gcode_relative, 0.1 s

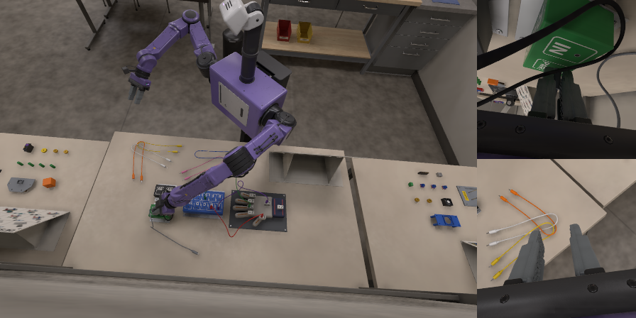R 433 -409 1057, 70 15 -70, 21 -98 -1, 34. L 686 66 860, 59 -37 -72, 53 85 0, 10. Base. Camera 644 507 1960, -36 -30 -88, -72 69 6

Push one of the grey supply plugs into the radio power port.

T2 G91 G1 X0.2 Y-0.1 Z-0.8 A0.0 B0.0 C0.0 S20.2
